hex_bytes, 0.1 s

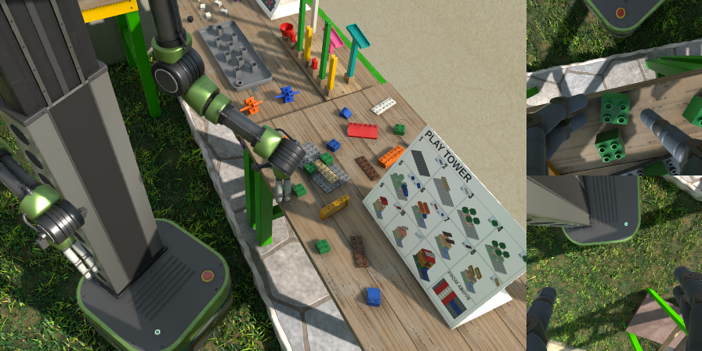R -486 1096 605, 0 100 0, 80 0 -60, 126, tips 0 -75 146, 12 74 147, -12 74 147. L 52 1153 861, 0 100 0, -10 0 100, 58, tips 0 38 145, 12 -38 147, -12 -37 146. Base. Camera 1942, 0 79 62, 100 0 0

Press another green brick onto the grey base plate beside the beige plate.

800800800800800800000800800800800800800800800800803802811800800800B5A8007D7800800827800800828800800800800
